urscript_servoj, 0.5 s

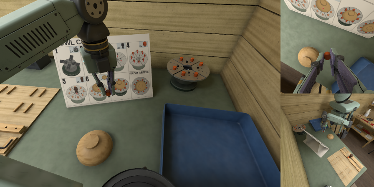R joints -83 112 60 117 56 104 -71, 564 101 1029, 0 0 -100, 44 -90 0, 15. Torso joints 598. Base. Head -2 45. Camera 237 -3 1330, 71 -2 -71, -3 -100 0
servoj([-1.4424, 1.9552, 1.0476, 2.0378, 0.9753, 1.8211, -1.2332])
rq_move(222)
set_torso([0.598])
set_base([0.000, 0.000, 0.0000])
set_head([-0.0345, 0.7846])

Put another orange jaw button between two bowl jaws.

servoj([-1.0392, 2.0563, 1.1545, 1.8351, 0.9778, 1.7958, -1.4271])
rq_move(238)
set_head([-0.0367, 0.7859])
